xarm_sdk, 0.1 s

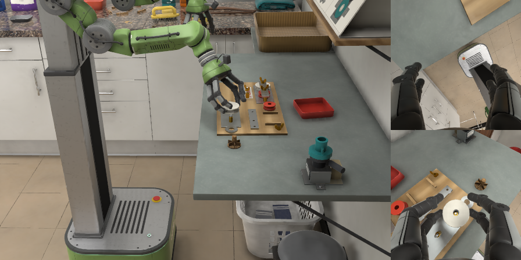R 489 -310 81, 48 -47 -74, -70 -71 -1, 45, tips 18 -31 146, 18 30 147, -18 33 147, -18 -33 147. L 362 145 167, 0 -2 -100, -52 -85 2, 126, tips 18 74 147, 18 -74 147, -18 -74 147, -18 74 147. Base. Camera 458 -1664 726, -6 88 -48, 100 5 -3
right.set_servo_cartesian([489.2, -309.7, 80.9, -179.4, -42.0, -45.0])
right.set_gripper_position(302)
right.move_thumb(18.4, -30.5, 146.4)
right.move_index(18.4, 30.2, 146.7)
right.move_middle(-18.4, 32.6, 146.6)
right.move_ring(-18.4, -32.7, 146.8)
left.set_servo_cartesian([361.8, 144.9, 166.8, 179.1, -0.8, -31.5])
left.set_gripper_position(850)
left.move_thumb(18.4, 74.0, 146.6)
left.move_index(18.4, -74.1, 146.5)
left.move_middle(-18.4, -74.1, 146.5)
left.move_ring(-18.4, 74.1, 146.5)
base.move(0.0, 0.0, 0.0)

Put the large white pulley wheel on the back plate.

right.set_servo_cartesian([489.1, -309.3, 78.4, -179.4, -42.0, -45.1])
right.set_gripper_position(303)
right.move_thumb(18.4, -30.7, 146.4)
right.move_index(18.4, 30.2, 146.8)
right.move_middle(-18.4, 19.0, 143.6)
right.move_ring(-18.4, -18.7, 143.8)
left.set_servo_cartesian([361.6, 144.9, 166.9, 179.1, -0.9, -31.5])
